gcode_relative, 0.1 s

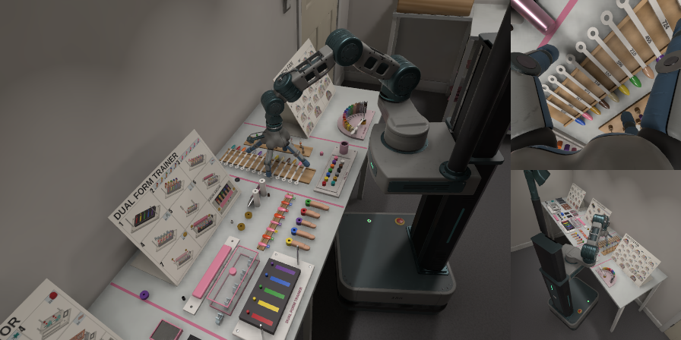R 517 -4 826, 0 0 -100, -34 -94 0, 141, tips 0 -80 157, 124 0 138, 0 80 158, -124 0 138. Base. Camera 405 1003 1721, 15 -72 -68, -99 -11 -10

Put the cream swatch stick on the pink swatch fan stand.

G91 G1 X0.5 Y-0.2 Z-1.3 A-0.1 B0.1 C-0.2 S142.0
